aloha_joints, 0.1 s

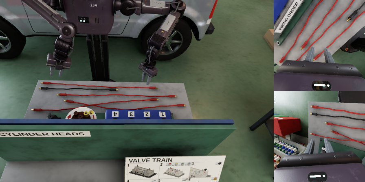R joints 130 13 -130 110 -75 22 -20, 446 -162 233, 7 -39 -92, -20 90 -39, 34. L joints 10 91 -24 123 -66 -8 68, 379 357 117, 17 -9 -98, -78 -62 -8, 34. Torso joints 779. Base. Camera 1160 193 1001, -62 9 -78, 4 100 8
[0.168, 1.588, -0.414, 2.145, -1.157, -0.134, 1.192, 0.31, 2.272, 0.228, -2.263, 1.928, -1.305, 0.380, -0.341, 0.31, 0.779, 0.000, 0.000, 0.000]

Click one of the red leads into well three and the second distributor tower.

[0.315, 1.414, -0.459, 2.082, -1.402, -0.257, 1.141, 0.27, 2.219, 0.237, -2.296, 1.900, -1.314, 0.318, -0.160, 0.27, 0.780, 0.000, 0.000, 0.000]
